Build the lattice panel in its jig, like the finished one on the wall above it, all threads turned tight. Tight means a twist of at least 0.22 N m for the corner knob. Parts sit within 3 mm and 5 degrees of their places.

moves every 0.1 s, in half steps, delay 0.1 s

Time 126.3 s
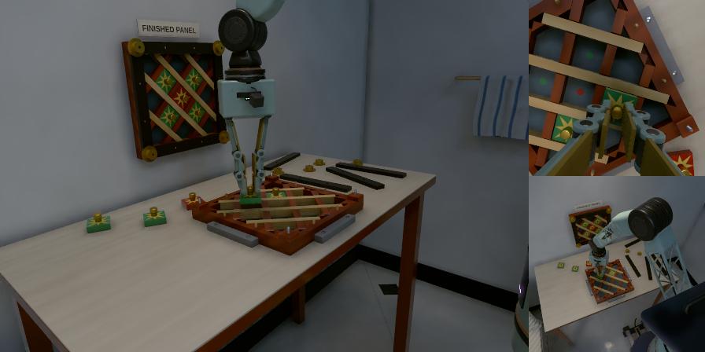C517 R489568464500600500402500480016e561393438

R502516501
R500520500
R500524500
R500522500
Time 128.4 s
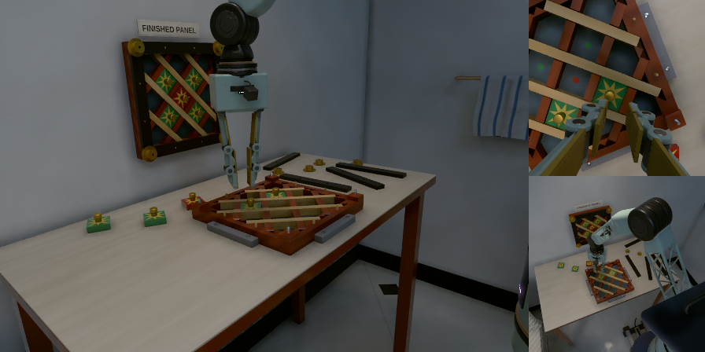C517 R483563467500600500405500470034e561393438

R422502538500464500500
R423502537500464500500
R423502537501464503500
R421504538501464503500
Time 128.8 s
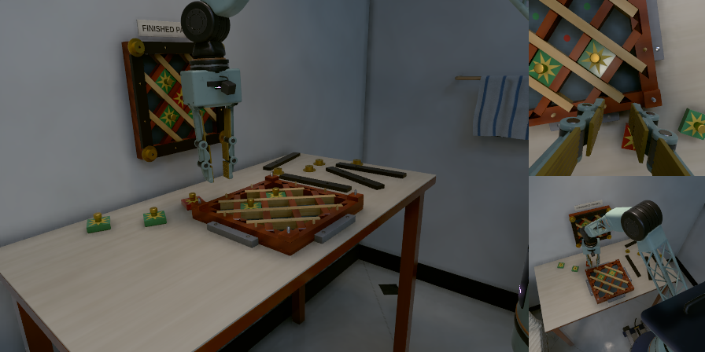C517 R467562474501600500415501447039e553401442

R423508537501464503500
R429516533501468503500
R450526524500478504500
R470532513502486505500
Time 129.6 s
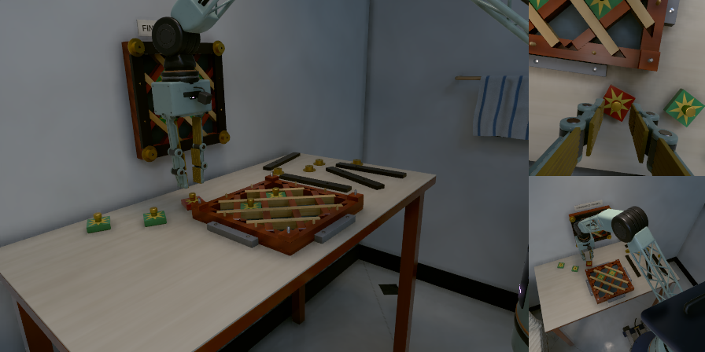C517 R450568483500600500433500425039e540415448

R500520500500500500500
R500540500
R499550502
R500540500
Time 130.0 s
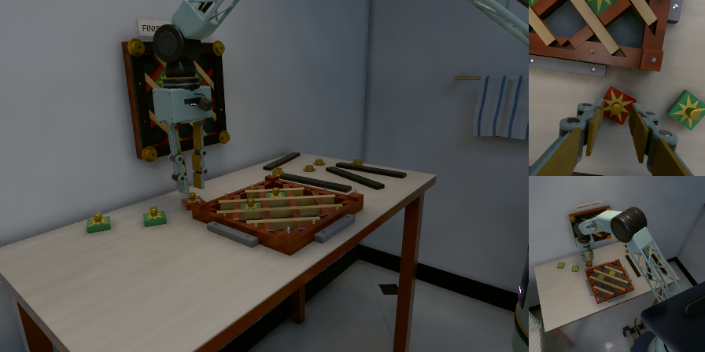C517 R450573483500600500433500425039e539417449

R500522500
hold
R500500500
R500500500500500500462
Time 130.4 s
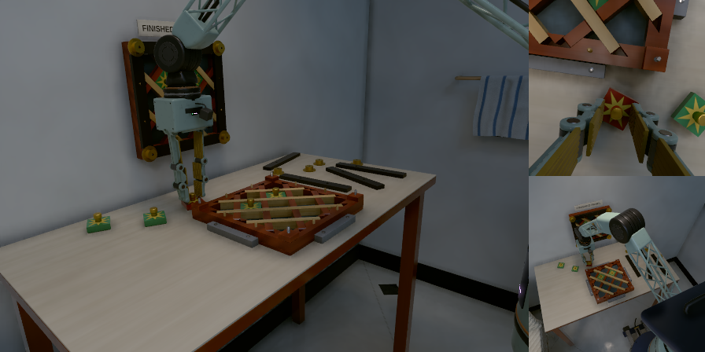C517 R450577483500600500433500425039e536420450

hold
hold
hold
hold
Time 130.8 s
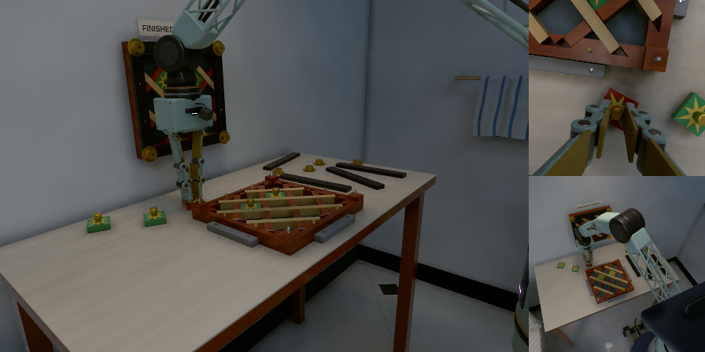C517 R450577483500600500433500425017e536420450

hold
hold
hold
R500474500
R501446498
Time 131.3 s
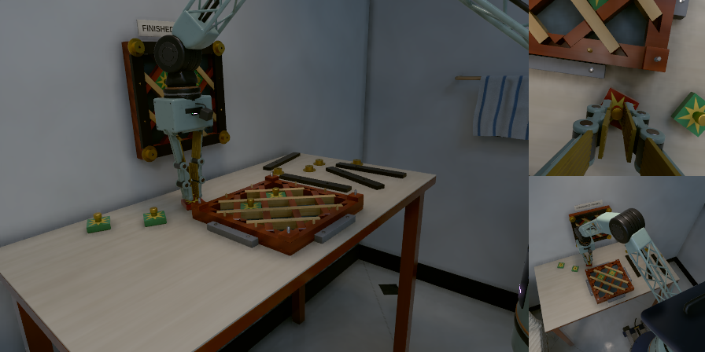C517 R450577483500600500433500425016e536420450

R511416496500502500500
R523410492500506500500
R555432483500512500500
R585464474498518499500
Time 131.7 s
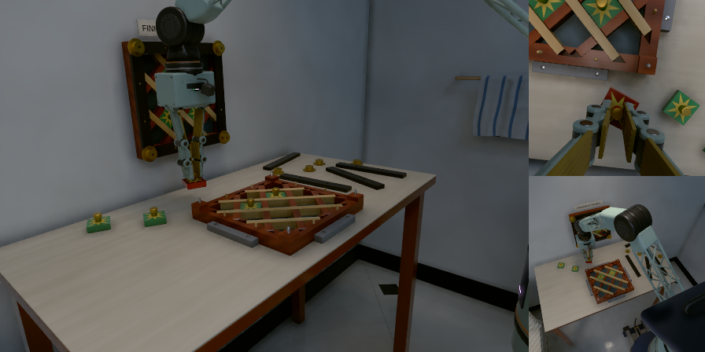C517 R452563482499600500432500427016e543411447

R603490468499522497500
R606496467499522497500
R604500466498522495500
R606500467498522495500
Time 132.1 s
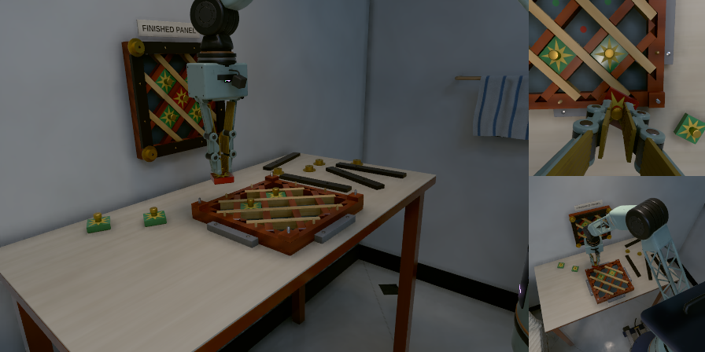C517 R474559475497600501421499439016e557397442

R606500467498524495500
R606502467498524495500
R599514468498520495500
R586530472498518495500
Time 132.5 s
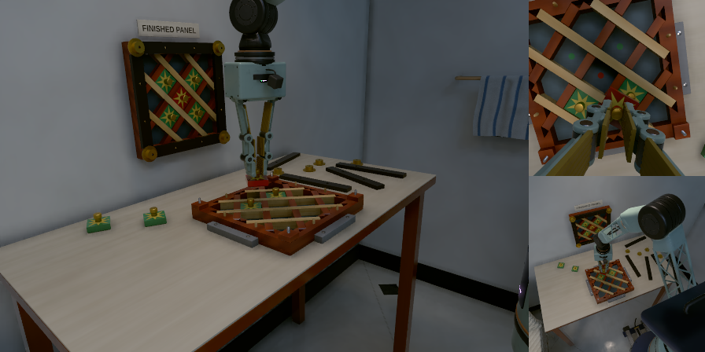C517 R493559469498600501413498451016e570387438

R555542483498512495500
R525544491498506495500
R505530498
hold
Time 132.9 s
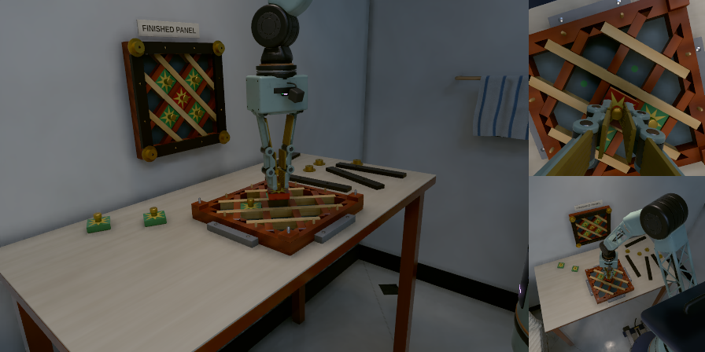C517 R506567464500600500408500460016e571386438

hold
hold
R502506501
R502514501
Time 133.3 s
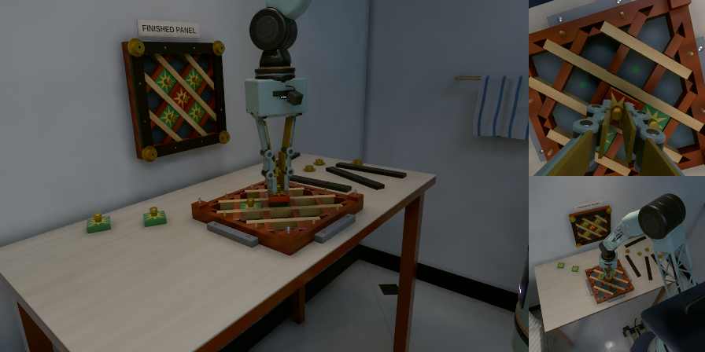C517 R506568464500600500409500460016e570387439

R500518500
R498518499
R498520499
R500522500
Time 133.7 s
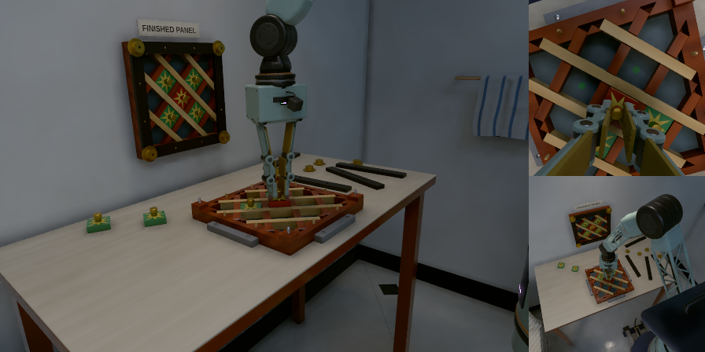C517 R506571464500600500409500460016e568389440

R500520500
R500516500
hold
hold
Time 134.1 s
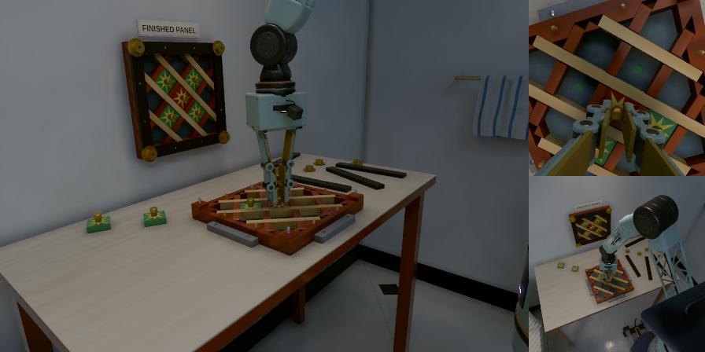C517 R506576464500600500409500460016e565391441

hold
hold
R500500500500500500512
hold
hold
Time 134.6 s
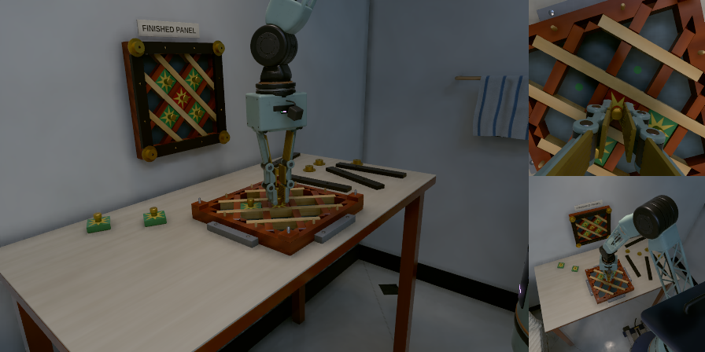C517 R506576464500600500409500460018e564391441

hold
hold
hold
R500478500
R494454499500498500500
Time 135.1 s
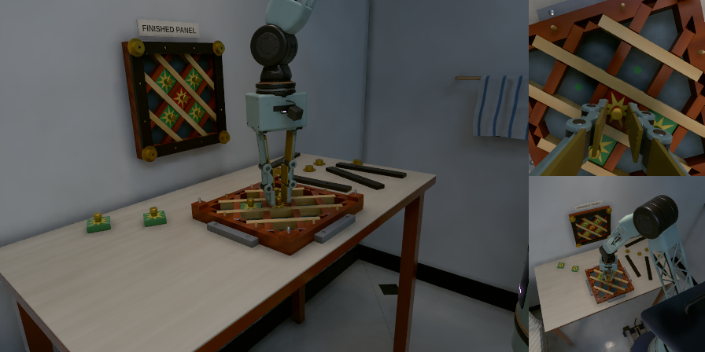C517 R506576464500600500409500460029e564391441

R470436498500494500500
R441440494500490500510
R416462492500488500500
R403484493500484500500
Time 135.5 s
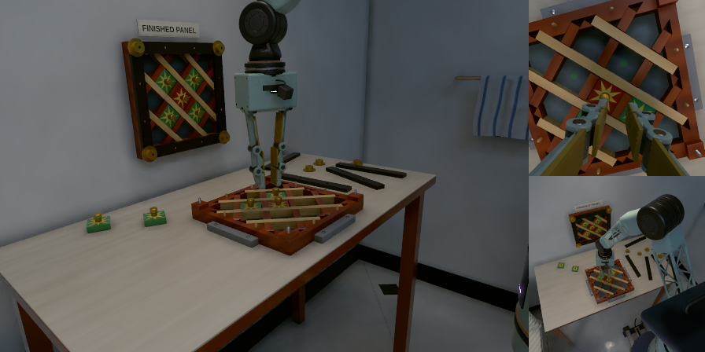C517 R498563464500600500411500455032e569387437

R393502491500482500500
R393504491500482500500
R393502491499484502500
R392502493498484504500
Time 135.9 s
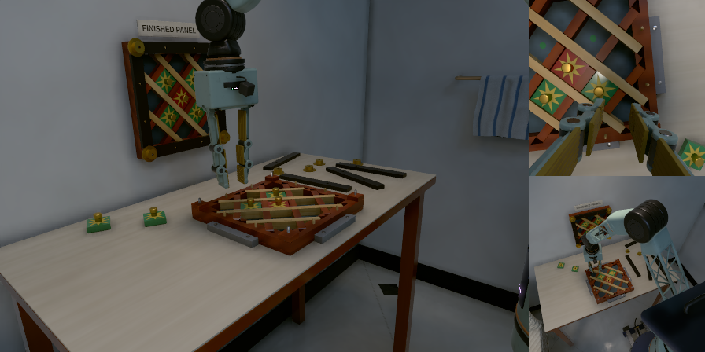C517 R477562462502600500417501445039e558395436

R394502494500482504500
R393504491500482504500
R393504491500482504500
R395504492500484504500
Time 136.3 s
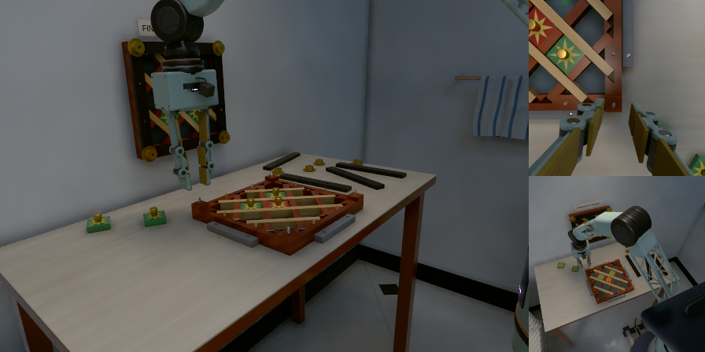C517 R457562461502600500423501436039e545405435

R395508492500484504500
R404514491500484504500
R430528496500488504500
R460534498
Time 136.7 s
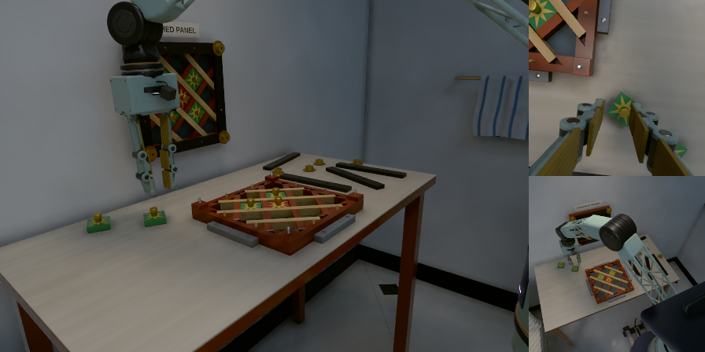C517 R434564459502600500432502427039e533418435

R483526499
hold
hold
hold
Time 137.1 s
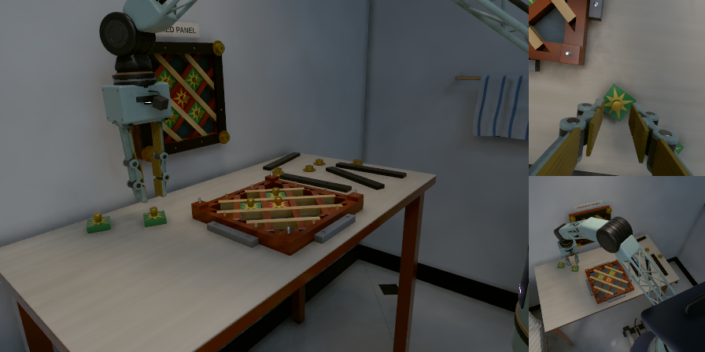C517 R431568459501600500433501426039e529423435

R501522498
R503540499
R501550498
R500540500
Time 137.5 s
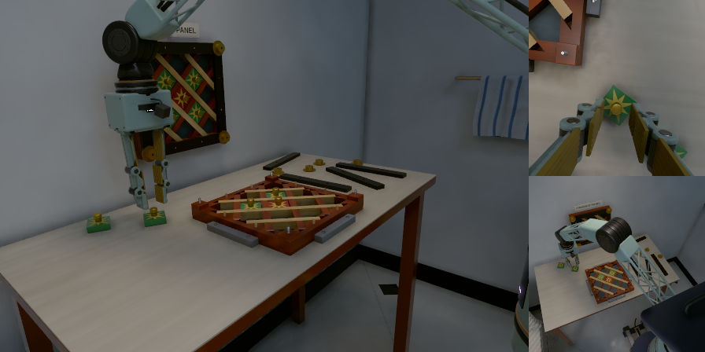C517 R431573459501600500433500426039e528424435

R500522500
R500508500
hold
R500500500500498500462
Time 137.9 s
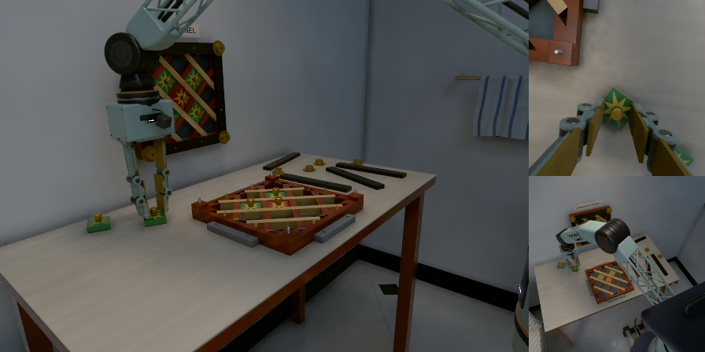C517 R431577458500600500433500426039e526427436

hold
hold
hold
hold
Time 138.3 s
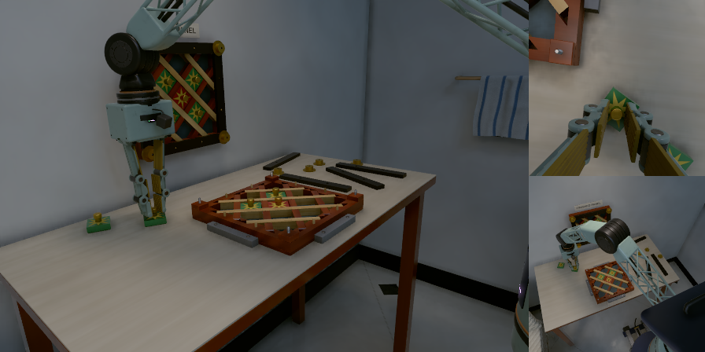C517 R431577459500600500434500425018e526427435

hold
hold
hold
R500476500
R500450500
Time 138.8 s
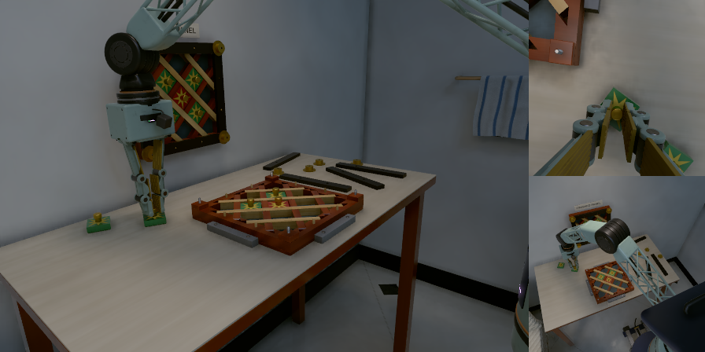C517 R431577459500600500434500425016e526427436

R507420499500502500500
R519414497500502500500
R551430494500506500500
R581458489500508500500
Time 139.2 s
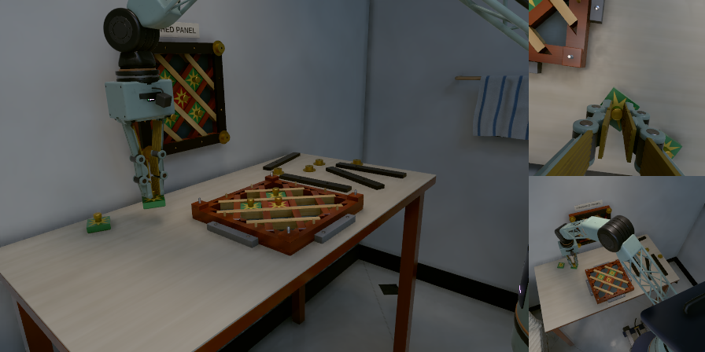C517 R432566458500600500433500426016e532419434

R600486486499510497500
R605494484499510497500
R605500484498512495500
R607500485498512495500
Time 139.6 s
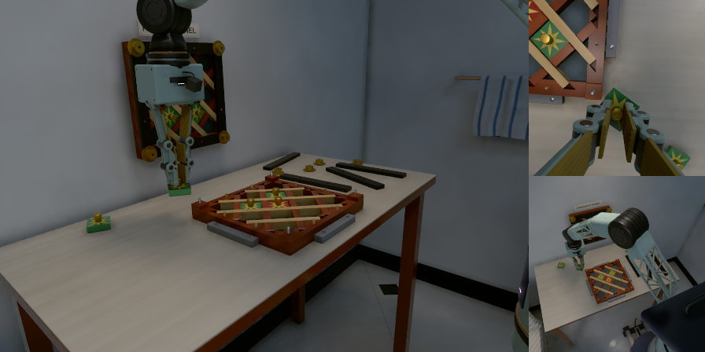C517 R449558456498600501429499430016e546404432

R604500486498510495500
R604500486500510496500
R604498486500512496500
R605500484500512496500
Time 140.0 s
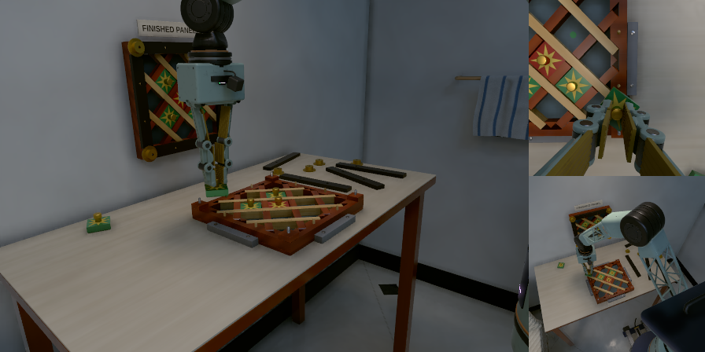C517 R471559453497600500423498436016e558393430

R605500484498510495500
R602502485498510495500
R595516487498510495500
R582532487500510496500
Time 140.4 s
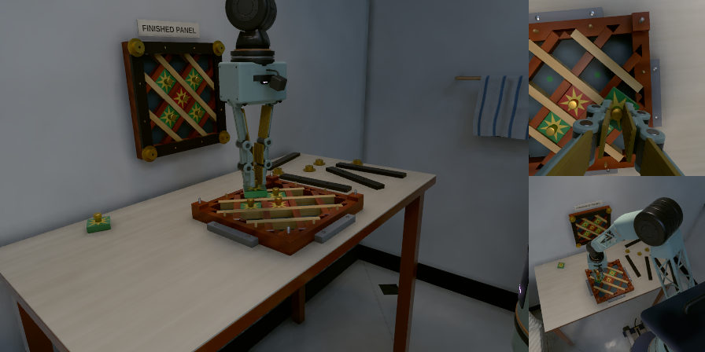C517 R493559449498600500418498442016e571384428

R553544494
R525542498500502496500
R504528500
hold
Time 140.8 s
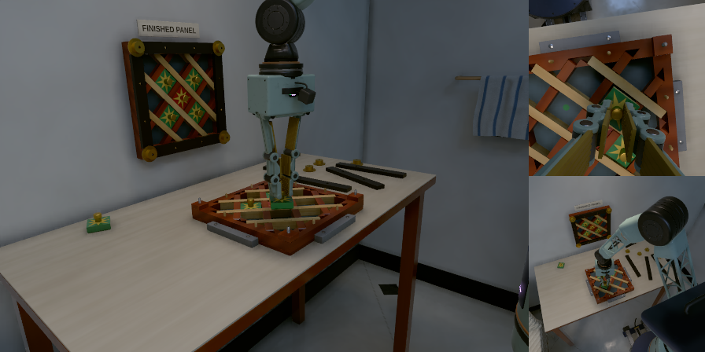C517 R507566447499600500415499447016e572384429

hold
hold
R502508501
R500514500
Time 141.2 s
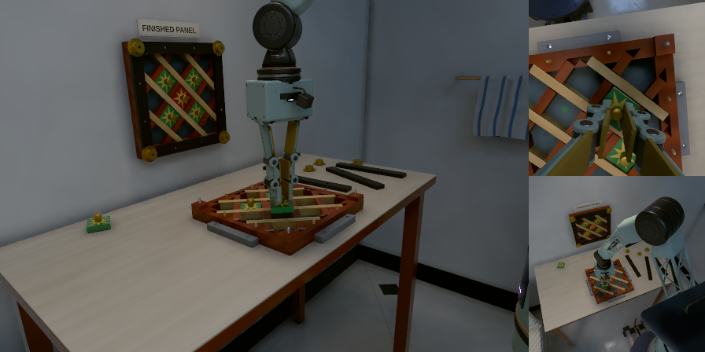C517 R507568447500600500415500447016e570385429

R500518500
R500516500
R500520500
R500522500
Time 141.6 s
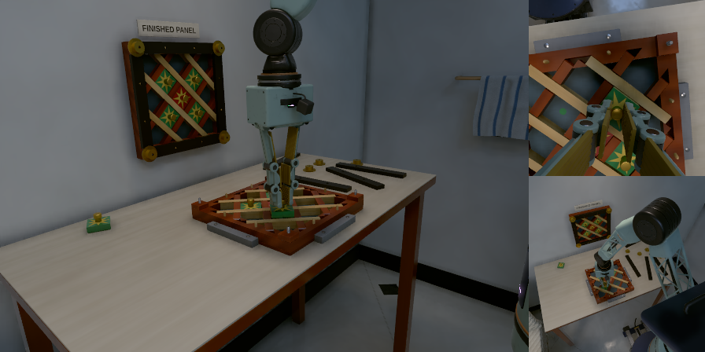C517 R507571447500600500415500447016e568386430

R500520500
R500516500
hold
hold
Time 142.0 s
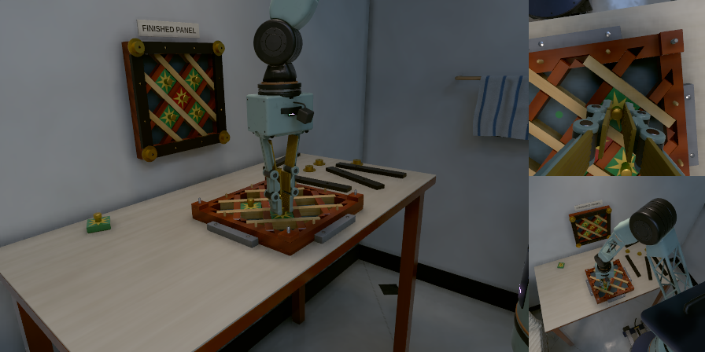C517 R507575447500600500415500447016e565389431

hold
hold
R500500500500500500511
hold
hold
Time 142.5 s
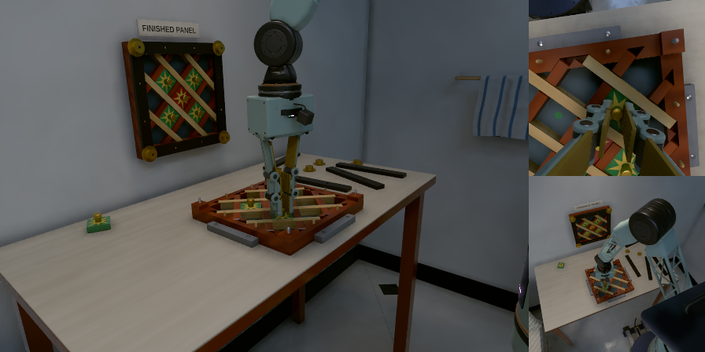C517 R507576447500600500415500447016e564389431

hold
hold
hold
R497474501
R491448501
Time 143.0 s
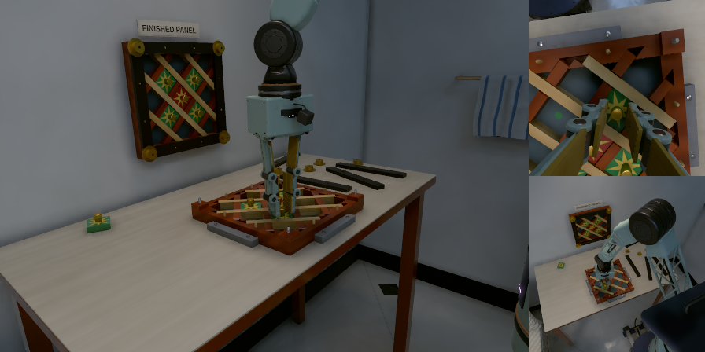C517 R507576447500600500415500447028e564389431

R464434502500498500500
R429444502500494500511
R403466504499492497500
R391488505499492497500
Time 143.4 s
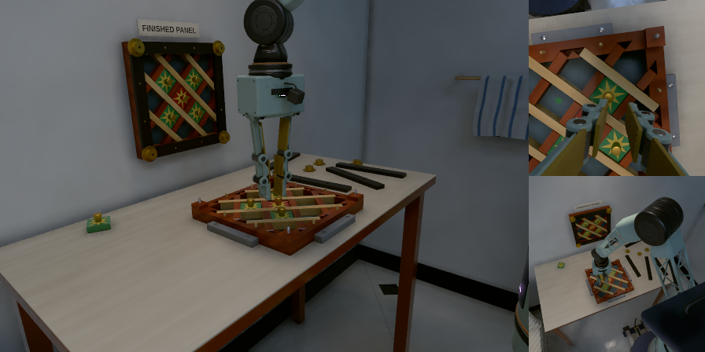C517 R500564448499600500416500445028e569385428

R384504507500492500500
R385504505501492503500
R383500504500492504500
R383502504500490504500
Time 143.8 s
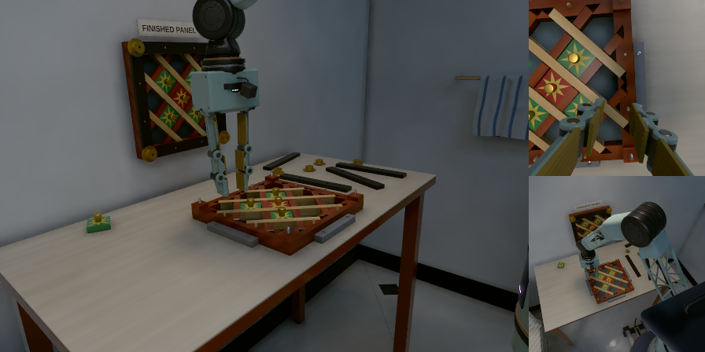C517 R477562449502600500420501441039e557394429

R385502505500490504500
R383504504500492504500
R382504506500492504500
R383504504500492504500
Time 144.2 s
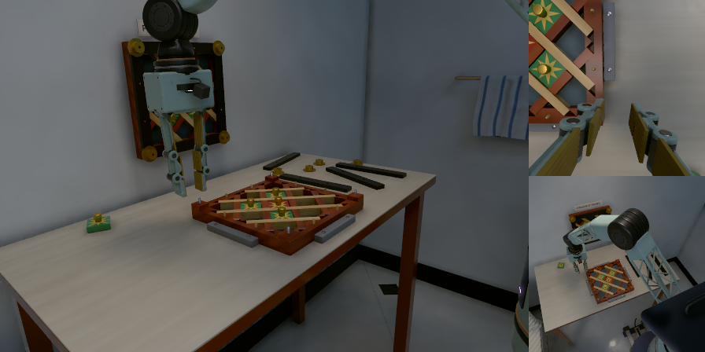C517 R453562450502600500424501435039e543406430

R385502505500492504500
R385502505502492505500
R384504507501490507500
R383504504499490506500
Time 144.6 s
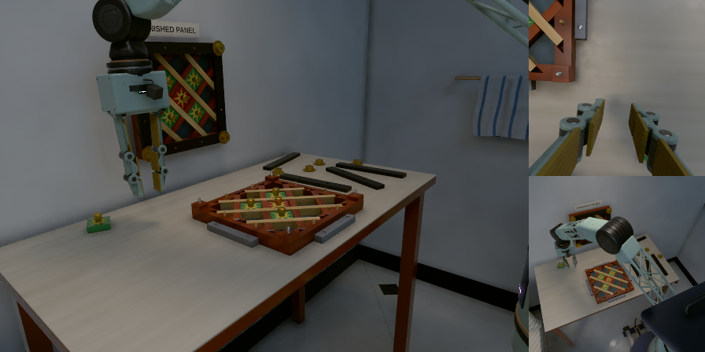C517 R430562451502600500427502431039e529421430

R385508505500492504500
R392516503500492504500
R420528503
R451538503502496505500
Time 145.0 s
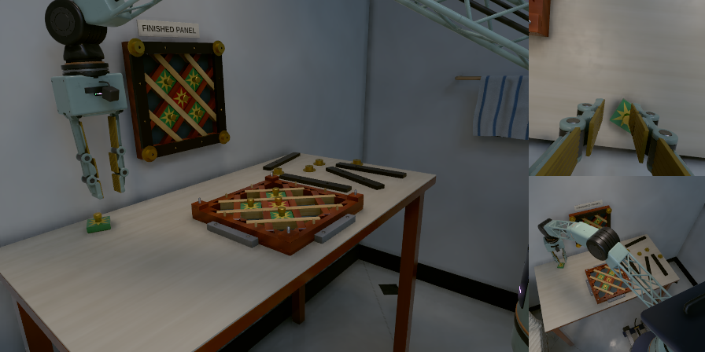C517 R407563452502600500432501427039e515443431

R478528499
hold
hold
R499500502
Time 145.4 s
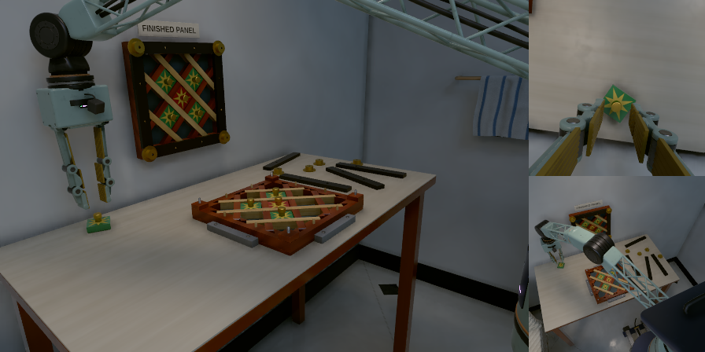C517 R400568452502600500433501425039e511451431

R499506502499500502500
R499522502
R500540500
R500548500
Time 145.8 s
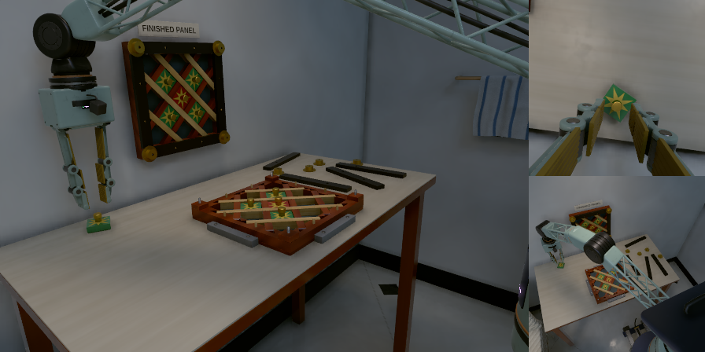C517 R400569453500600500433500425039e511451432

R500540500
R500522500
hold
hold
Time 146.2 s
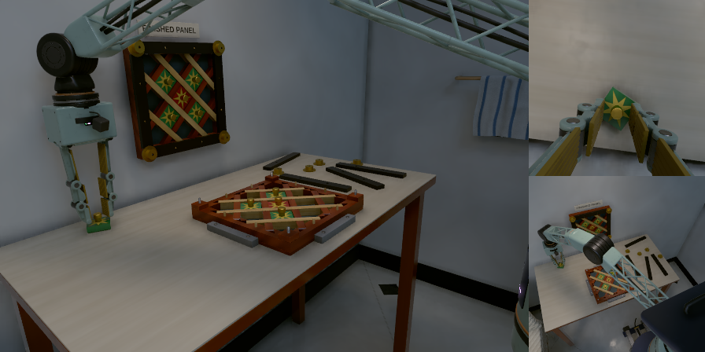C517 R400578453500600500433500425039e510454432

R500498500500500500461
hold
hold
hold
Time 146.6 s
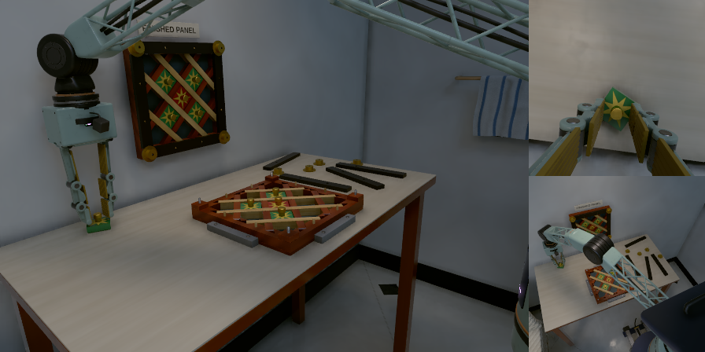C517 R400577453500600500433500425039e510454432

hold
hold
hold
hold
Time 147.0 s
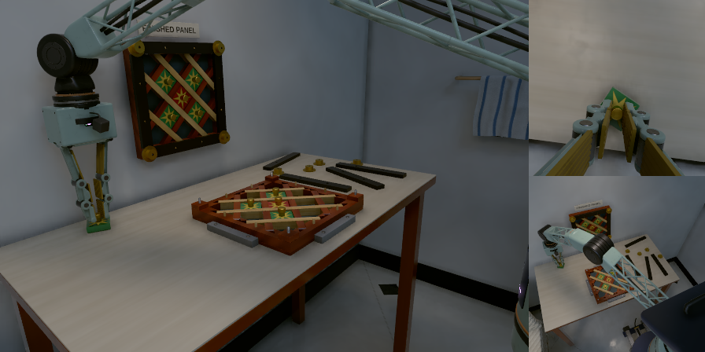C517 R400577453500600500433500425016e510454432

R500476500
R500448500
R508416501
R523410503500502500500
R554432506500504500500
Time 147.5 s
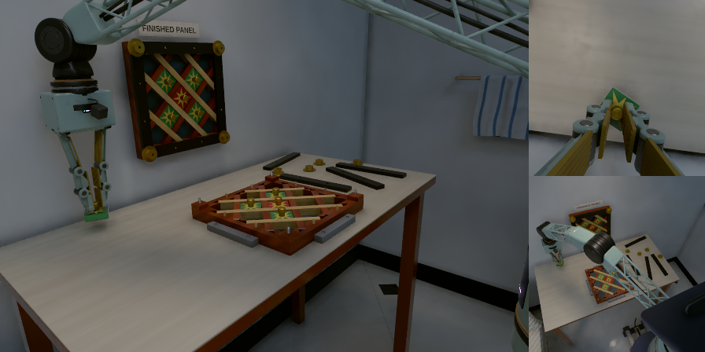C517 R400568453500600500433500425016e512449431

R584462508498506499500
R603488509499508497500
R608492512499508497500
R608496512500508496500
